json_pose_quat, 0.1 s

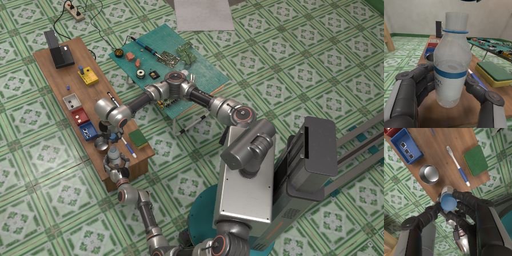R 637 -213 494, 0 -1 -100, -96 -28 0, 24, tips 0 -19 144, 23 17 146, 0 23 146, -23 3 145. L 631 -177 352, 52 -83 -18, -85 -53 0, 48, tips 0 36 145, 23 -27 146, 0 -29 146, -23 -29 146. Base. Camera 247 589 1983, 2 -53 -85, -98 -16 8
{"right": {"position": [0.637, -0.213, 0.494], "rotation": [0.003, 0.799, -0.601, 0.002], "gripper": 0.024, "thumb": [0.000, -0.019, 0.144], "index": [0.023, 0.017, 0.146], "middle": [0.000, 0.023, 0.146], "ring": [-0.023, 0.003, 0.145]}, "left": {"position": [0.631, -0.177, 0.352], "rotation": [0.309, 0.671, -0.373, 0.561], "gripper": 0.048, "thumb": [0.000, 0.036, 0.145], "index": [0.023, -0.027, 0.146], "middle": [0.000, -0.029, 0.146], "ring": [-0.023, -0.029, 0.146]}, "base": [0.000, 0.000, 0.000]}

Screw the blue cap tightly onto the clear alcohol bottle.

{"right": {"position": [0.627, -0.187, 0.489], "rotation": [0.000, 0.862, -0.507, -0.001], "gripper": 0.009, "thumb": [0.000, -0.012, 0.142], "index": [0.023, 0.012, 0.144], "middle": [0.000, 0.016, 0.144], "ring": [-0.023, 0.003, 0.144]}, "left": {"gripper": 0.033, "thumb": [0.000, 0.005, 0.136], "index": [0.023, -0.011, 0.142], "middle": [0.000, -0.015, 0.143], "ring": [-0.023, -0.012, 0.142]}}
